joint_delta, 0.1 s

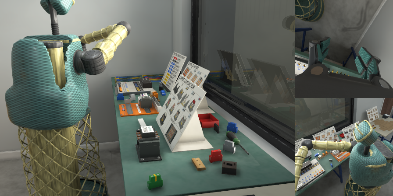R joints 111 8 71 86 113 77 -49, 734 178 181, 0 0 -100, 86 51 0, 84. Torso joints 620. Base. Camera -1493 -940 565, 93 23 -27, 23 -97 -3

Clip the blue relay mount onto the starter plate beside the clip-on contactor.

B500500439
